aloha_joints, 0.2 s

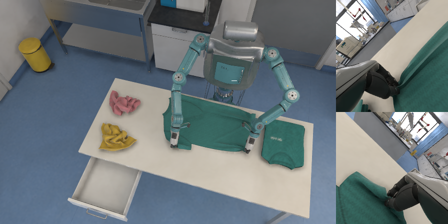R joints 73 20 -89 38 62 -35 32, 683 -247 836, 0 0 -100, 100 0 0, 0, tips 15 36 125, 22 49 125, 2 47 124. L joints 71 43 -94 84 37 -46 66, 575 245 837, 0 0 -100, -100 1 0, 0, tips 15 -36 125, 22 -51 126, 7 -50 126. Torso joints 347. Base. Camera 1487 5 2678, -49 -18 -85, -29 96 -3
[1.233, 0.743, -1.637, 1.465, 0.644, -0.803, 1.143, 0.00, 0.015, -0.036, 0.125, 0.022, -0.051, 0.126, 0.007, -0.050, 0.126, 1.268, 0.354, -1.546, 0.661, 1.081, -0.617, 0.554, 0.00, 0.015, 0.036, 0.125, 0.022, 0.049, 0.125, 0.002, 0.047, 0.124, 0.347, 0.000, 0.000, 0.000]

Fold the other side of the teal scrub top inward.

[1.228, 0.748, -1.635, 1.473, 0.626, -0.803, 1.155, 0.00, 0.020, -0.075, 0.105, 0.018, -0.026, 0.113, 0.005, -0.039, 0.119, 1.272, 0.379, -1.554, 0.711, 1.049, -0.620, 0.599, 0.00, 0.020, 0.073, 0.106, 0.019, 0.025, 0.112, 0.005, 0.038, 0.119, 0.347, 0.000, 0.000, 0.000]
